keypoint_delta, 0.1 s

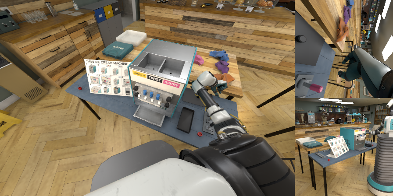R 520 546 447, 53 73 -43, 67 -5 74, 15, tips 15 26 125, 16 67 126, 6 43 75, -10 40 67, -22 39 59. Base. Head -20 52. Camera 1450, 1 80 60, 100 -1 0

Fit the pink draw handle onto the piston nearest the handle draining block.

R456552462539476508525477508t500501500i500500500m500500500r500500500l500500500 B500500500
